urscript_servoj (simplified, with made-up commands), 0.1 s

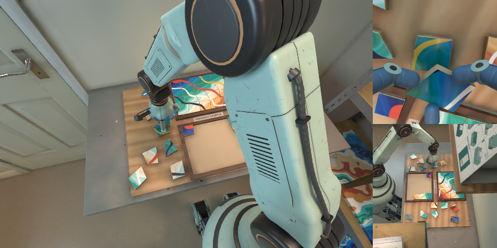R joints -25 28 111 -6 33 38, 405 200 66, 1 1 -100, 99 -14 1, 44, tips 0 -27 133, 28 13 134, -29 13 134. Torso joints 273. Base. Camera 37 195 685, 47 -11 -87, -23 -97 0
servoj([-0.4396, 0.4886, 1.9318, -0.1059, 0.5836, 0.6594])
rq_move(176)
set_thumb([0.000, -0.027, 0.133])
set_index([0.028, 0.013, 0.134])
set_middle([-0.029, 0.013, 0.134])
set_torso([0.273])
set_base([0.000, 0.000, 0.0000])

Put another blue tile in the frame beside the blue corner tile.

servoj([-0.3966, 0.3885, 2.1475, -0.1165, 0.4779, 0.5627])
rq_move(203)
set_index([0.020, 0.011, 0.130])
set_middle([-0.020, 0.011, 0.130])
